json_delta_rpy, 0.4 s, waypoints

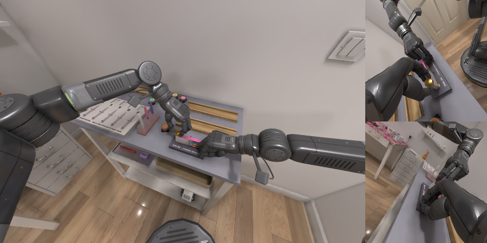R 368 -133 33, 20 37 -91, 44 80 42, 0, tips 15 40 121, 24 48 124, 6 49 125, -10 43 56, -22 42 51. L 448 -42 88, -1 0 -100, 52 85 0, 19, tips 15 -29 124, 24 -64 126, 6 -63 125, -10 -41 59, -21 -41 53. Base. Head -8 38. Camera 140 -13 449, 70 -11 -71, -14 -99 2

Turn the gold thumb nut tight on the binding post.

{"right": {"position": {"x": -0.2, "y": -0.8, "z": -1.2}, "rotation": {"roll": 0.0, "pitch": 0.1, "yaw": 0.0}, "thumb": {"thumb_x": 0.5, "thumb_y": 0.5, "thumb_z": 0.2}, "index": {"index_x": -0.6, "index_y": -1.1, "index_z": -0.5}, "middle": {"middle_x": -0.5, "middle_y": -1.9, "middle_z": -1.5}, "ring": {"ring_x": -0.5, "ring_y": -0.5, "ring_z": -0.3}, "little": {"little_x": 0.5, "little_y": -0.2, "little_z": 0.4}}, "left": {"position": {"x": -0.3, "y": -1.5, "z": -0.3}, "rotation": {"roll": -0.3, "pitch": 0.1, "yaw": -35.4}, "grip": 0.20, "thumb": {"thumb_x": 0.0, "thumb_y": 1.0, "thumb_z": 0.0}, "index": {"index_x": 0.0, "index_y": -1.0, "index_z": 0.0}, "middle": {"middle_x": 0.0, "middle_y": -1.1, "middle_z": 0.1}, "ring": {"ring_x": -0.1, "ring_y": -0.1, "ring_z": -0.1}, "little": {"little_x": 0.4, "little_y": 0.0, "little_z": -0.1}}, "base": {"forward": 0.3, "left": -0.2, "turn_left": 0.0}, "head": {"pan": 0.1, "tilt": 0.0}}
